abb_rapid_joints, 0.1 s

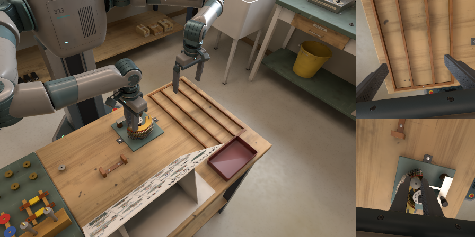R joints 89 22 -92 105 -91 88 168, 554 -38 87, 0 0 -100, -100 -10 0, 24. L joints 90 55 -89 120 -90 91 65, 520 282 112, 0 0 -100, 0 -100 0, 128. Torso joints 650. Base. Camera 1067 -339 821, -44 48 -76, 66 75 9
T_ROB_R: MoveAbsJ [89.5,22.0,-92.1,105.4,-91.1,87.9,167.8], vmax, fine, tool0;
T_ROB_R: g_MoveTo 23.9;
T_ROB_L: MoveAbsJ [90.0,55.0,-88.8,119.8,-89.8,90.9,65.0], vmax, fine, tool0;
T_ROB_L: g_MoveTo 128.0;
Set_torso [650.2];
Set_base [0.0,0.0,0.0];

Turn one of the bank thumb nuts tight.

T_ROB_R: MoveAbsJ [89.4,21.9,-92.1,105.2,-91.1,88.0,150.3], vmax, fine, tool0;
T_ROB_R: g_MoveTo 34.9;
